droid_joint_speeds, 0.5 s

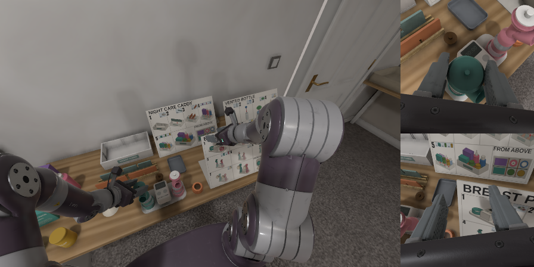R joints 33 -8 30 121 90 38 50, 440 -273 317, 73 26 -63, 34 -94 1, 58. L joints 5 5 39 125 114 40 13, 394 87 197, 46 -55 -70, -77 -63 -1, 50. Torso joints 760. Base. Camera 14 -32 818, 65 -26 -71, -38 -93 0

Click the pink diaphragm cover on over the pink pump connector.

[0.01, 0.00, 0.00, 0.00, 0.00, 0.00, -0.01, 0.38, 0.03, -0.10, -0.13, 0.12, -0.15, -0.02, 0.16, 0.32, 0.001, 0.000, 0.000, 0.000]
